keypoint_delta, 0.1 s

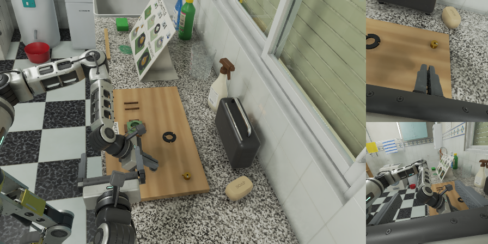R -101 570 442, -19 7 98, 98 -8 20, 110. L -3 817 615, 74 67 12, 16 0 -99, 4. Base. Camera 1798, 8 70 71, 99 -11 0

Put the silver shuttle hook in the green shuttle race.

R500500500 L489493538499501476506501467 B500500500
